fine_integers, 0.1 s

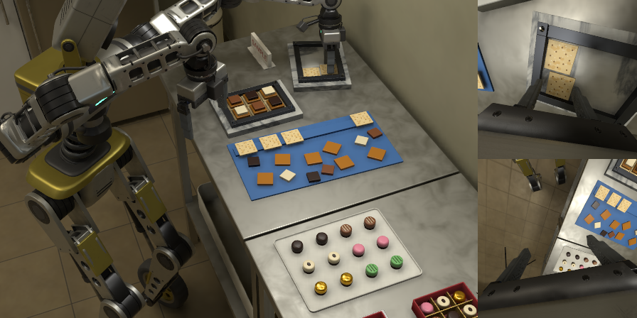R 403 22 315, 0 0 -100, 0 100 0, 110. L 344 661 41, 14 -17 -98, -61 77 -22, 58. Base. Camera 1203 -875 1329, -45 57 -69, 81 59 -4
40296,2222,31482,5,31412,7,11000,34387,66108,4075,-10032,28825,-3127,5795,0,0,0

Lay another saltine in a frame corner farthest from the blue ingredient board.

40297,2229,31485,5,31411,5,11000,34943,65464,4075,-10022,28844,-3102,5795,1,-2,3
